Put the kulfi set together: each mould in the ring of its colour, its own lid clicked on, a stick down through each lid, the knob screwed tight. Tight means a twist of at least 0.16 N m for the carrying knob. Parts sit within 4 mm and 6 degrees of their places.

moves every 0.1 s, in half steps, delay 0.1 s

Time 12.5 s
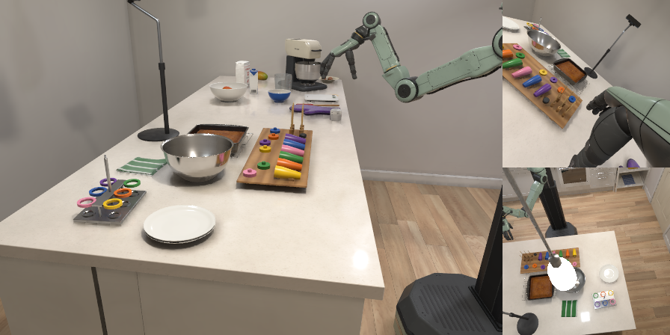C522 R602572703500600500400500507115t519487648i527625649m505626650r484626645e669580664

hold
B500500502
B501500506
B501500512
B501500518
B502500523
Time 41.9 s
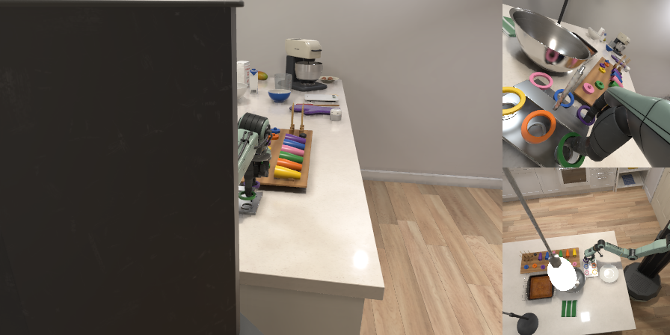C522 R509629527499600500515500599021t527530649i522585650m508554575r486552567e474604425

R585498481500506498500
R587496483
R585498483500504498500
R585498483
R581496483
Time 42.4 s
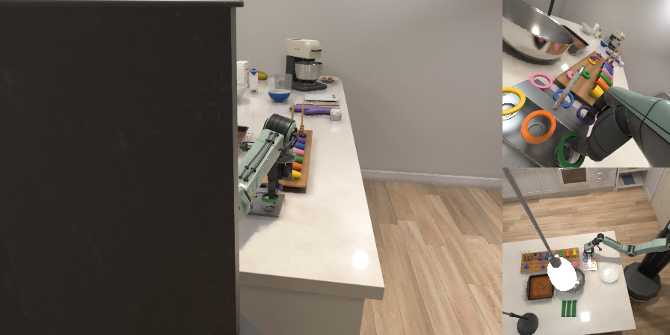C522 R525629524499600500517500598021t527530649i522585650m508554575r486552567e482600425

R581496483
R581498483
R581498483
R579496484500500498500
R581496483
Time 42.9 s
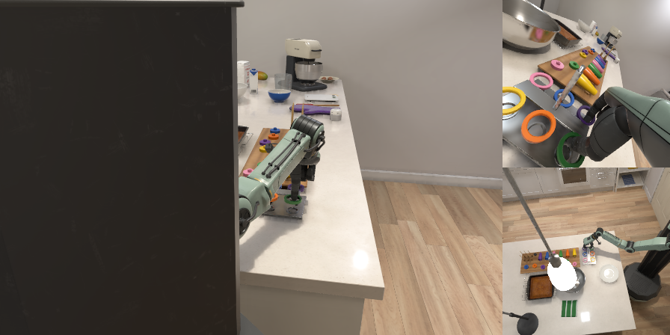C522 R541629521499600500517500599021t527530649i522585650m508554575r486552567e491594425

R583498481
R577498482
R567496485
R551496488
R537498491t496523494i501480495
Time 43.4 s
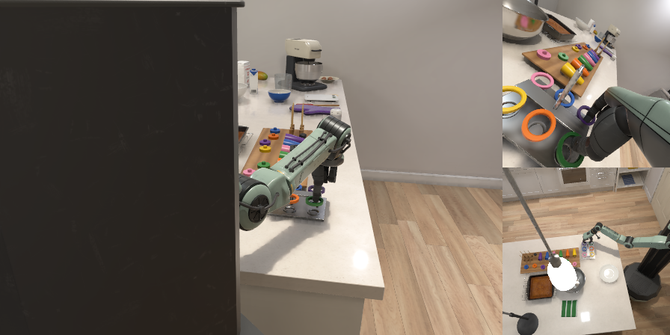C522 R556629518499600500517500599021t527530649i522585650m508554575r486552567e500587426

Rt499508499i501493499
R516496495t500499500i500501500
hold
R510498495500500498500
Rt499500500i500499500
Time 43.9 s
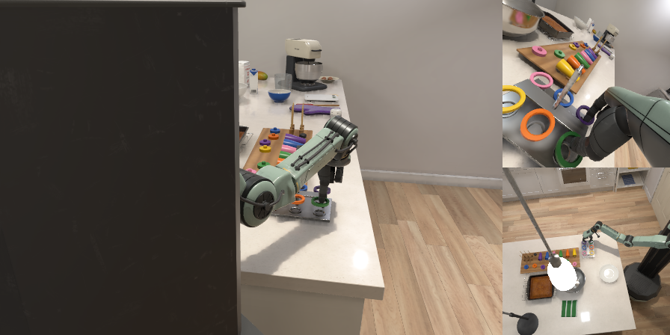C522 R559629518499600501517499599025t529527649i522589650m508554575r486552567e500587426

R504500498t498498500i500501500
Rt495492500i499505500m500499504r500499504
Rt492488499i498509499m500499507r500497507
Rt491489499i497509499m500501508r500497509
Rt491492498i497507499m500500507r500498508
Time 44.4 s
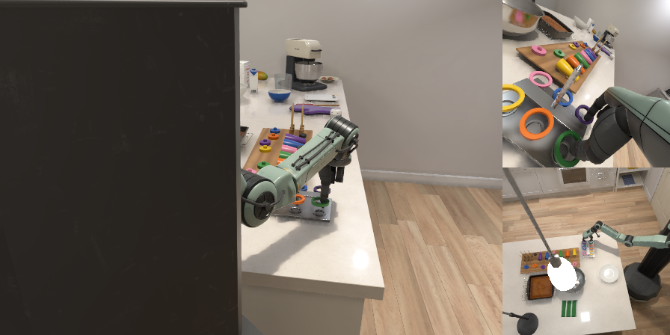C522 R559629518500600501517499599037t525519649i520598650m508553582r486549574e500587426

R500498498t490494499i499501500m500500506
R502494496t493497500i500498501m500499505r500500503
R500486494t497501501i501498501
R498478496t498509500i501492500m500499500r500500499
R496470498t500517498i502484498m500500496r500500497
